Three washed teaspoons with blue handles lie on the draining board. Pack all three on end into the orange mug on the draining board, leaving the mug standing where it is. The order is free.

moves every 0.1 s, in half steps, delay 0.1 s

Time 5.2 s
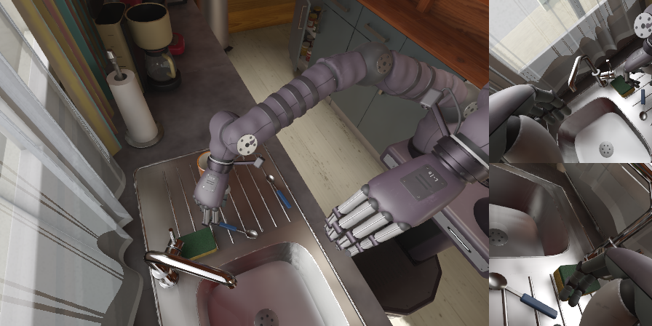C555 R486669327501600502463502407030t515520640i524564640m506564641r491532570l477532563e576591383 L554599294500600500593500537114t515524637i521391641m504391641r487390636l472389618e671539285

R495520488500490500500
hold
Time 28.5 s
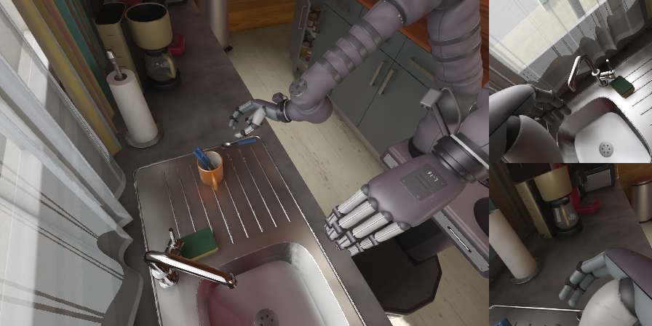C555 R501648388430566473471508595030t515519640i524564640m506565641r491532570l478532562e609550403 L554599294500600500593500537114t515524637i521391641m504391641r487390636l472389618e671539285

R538528542517498456500
R537532540517498454500
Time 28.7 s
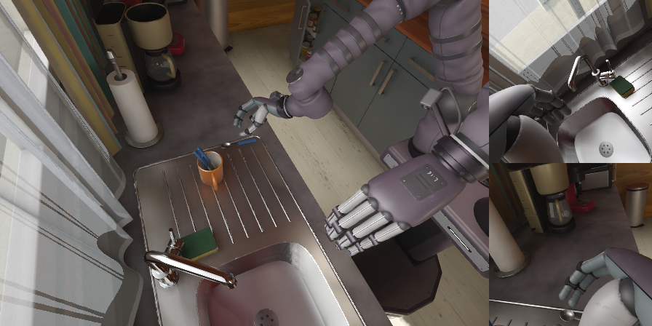C555 R504651392439575477472507596030t515519640i524564640m506565641r491532570l478532562e610549405 L554599294500600500593500537114t515524637i521391641m504391641r487390636l472389618e671539285

R536536537517498454500
R533538535517498454500
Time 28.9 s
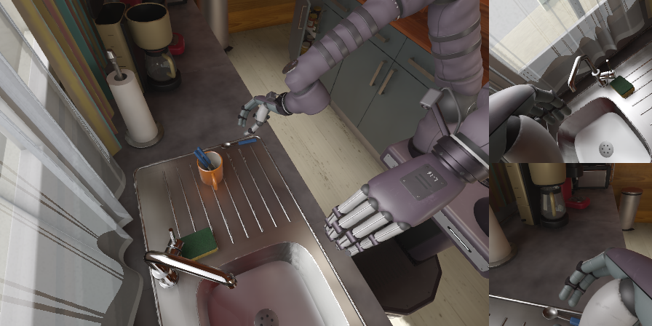C555 R507654396449584480472506596030t515519640i524564640m506565641r491532570l478532562e609550406 L554599294500600500593500537114t515524637i521391641m504391641r487390636l472389618e671539285

R530542532515498452500
R525544530515498452500
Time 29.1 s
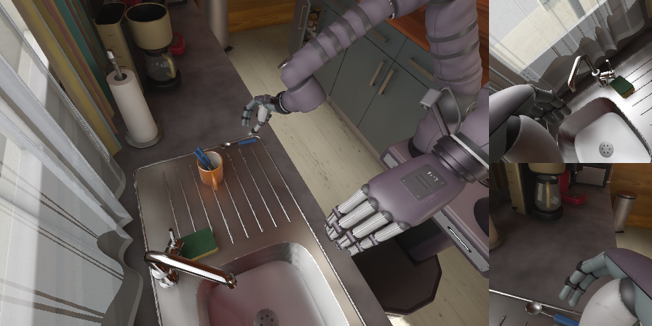C555 R510658399461591484473505596030t515519640i524564640m506565641r491532570l478532562e607551407 L554599294500600500593500537114t515524637i521391641m504391641r487390636l472389618e671539285

R520546526515498452500
R517546520516498455500
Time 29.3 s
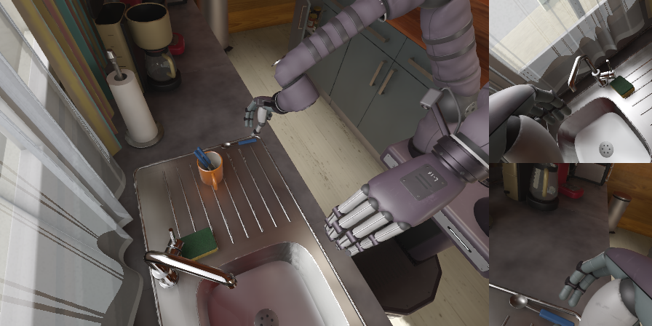C555 R512662401474596488473504596030t515519640i524564640m506565641r491532570l478532562e604554407 L554599294500600500593500537114t515524637i521391641m504391641r487390636l472389618e671539285

R512544516516498458500
R509538511513498464500
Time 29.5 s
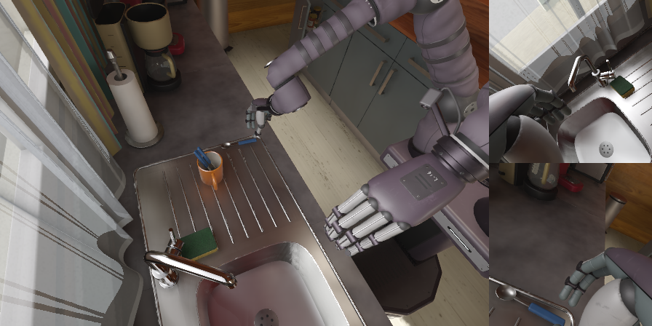C555 R514666403486599493473503596030t515519640i524564640m506565641r491532570l478532562e600557406 L554599294500600500593500537114t515524637i521391641m504391641r487390636l472389618e671539285

R506528508510500471500
R504520504507500480500
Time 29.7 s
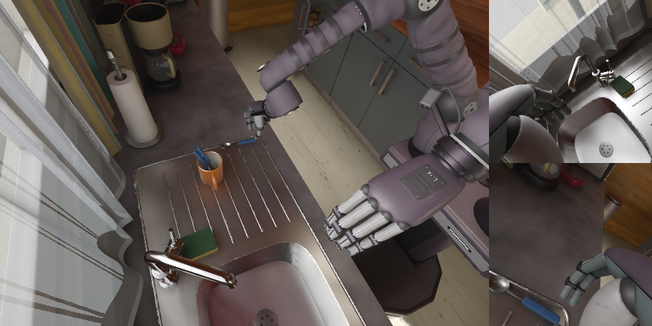C555 R515669404496600496473503596030t515519640i524564640m506565641r491532570l478532562e597560405 L554599294500600500593500537114t515524637i521391641m504391641r487390636l472389618e671539285

hold
hold
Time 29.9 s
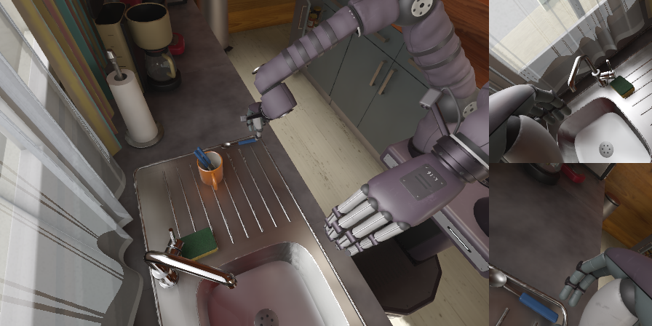C555 R515671404500600498473502596030t515519640i524564640m506565641r491532570l478532562e595562404 L554599294500600500593500537114t515524637i521391641m504391641r487390636l472389618e671539285

hold
hold
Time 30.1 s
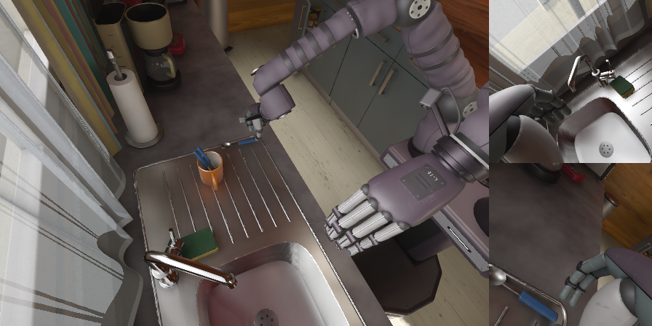C555 R515671404500600498473502596030t515519640i524564640m506565641r491532570l478532562e595562404 L554599294500600500593500537114t515524637i521391641m504391641r487390636l472389618e671539285

R499506499t500503500i500499500m500498500
R496514499t500511498i499496499m500495498r500500498l500500498
R493526499t500505499i500498500m500498499r500500499l500499500
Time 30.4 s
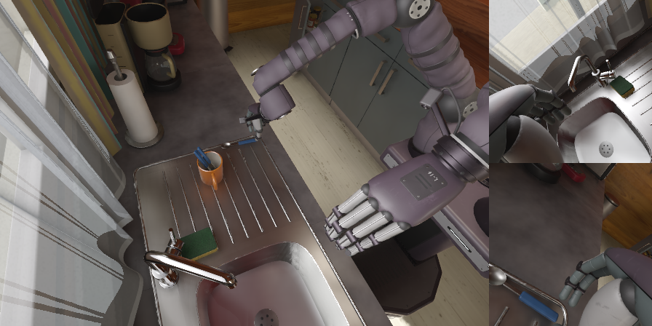C555 R515672404500600498473502596025t515523639i523563640m506562640r491532570l478532562e594563404 L554599294500600500593500537114t515524637i521391641m504391641r487390636l472389618e671539285

R491534498t501511498i499494499m500494498r500500498l500500498
R491538498t500495501i501500501m500501501r500500501l500500501
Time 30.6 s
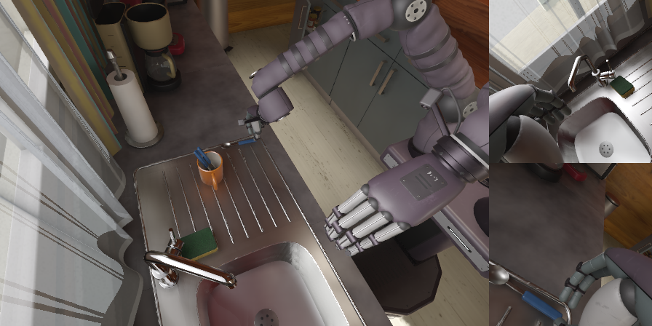C555 R514674404500600498473502596018t515528638i523561640m506560639r491532569l478532561e592564403 L554599294500600500593500537114t515524637i521391641m504391641r487390636l472389618e671539285

R494538498l500500501
R496528499t499493501r500500502
